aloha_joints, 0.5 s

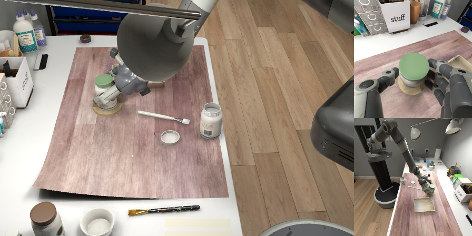R joints -10 60 7 95 11 -28 87, 799 210 809, 73 22 -65, 29 -96 0, 66, tips 0 -46 176, 30 43 178, 0 43 178, -30 43 178. Torso joints 778. Camera -70 826 1607, 51 -55 -66, -73 -68 0
[-0.176, 1.042, 0.122, 1.662, 0.185, -0.495, 1.524, 0.43, 0.000, -0.046, 0.176, 0.030, 0.043, 0.178, 0.000, 0.043, 0.178, -0.030, 0.043, 0.178, 0.778]

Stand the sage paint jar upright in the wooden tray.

[-0.176, 1.042, 0.122, 1.662, 0.185, -0.495, 1.524, 0.28, 0.000, -0.018, 0.170, 0.030, 0.028, 0.176, 0.000, 0.028, 0.176, -0.030, 0.028, 0.176, 0.778]
